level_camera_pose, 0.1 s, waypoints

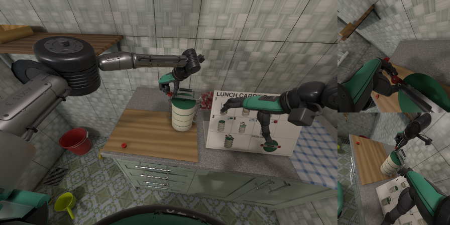R 249 323 262, 0 100 0, -57 0 82, 96, tips 15 -33 109, 21 126 110, 3 127 111, -13 127 108, -30 122 87. L 8 365 503, 0 100 3, 74 2 -67, 23, tips 13 -26 125, 24 -64 125, 6 -64 126, -10 -40 66, -21 -39 60. Base. Head 8 45. Camera 1505, 0 71 71, 100 0 0
R562581316500600500443500582096t500500500i500500500m500500500r500500500l500500500 L502591376500600503574502433023t500500500i500500500m500500500r500500500l500500500 B500500500 E500500

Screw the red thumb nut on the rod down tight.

Rt500501501i500501499 L502591376500600503574502433019t502498499i500497499m500498499r500500499 E504500
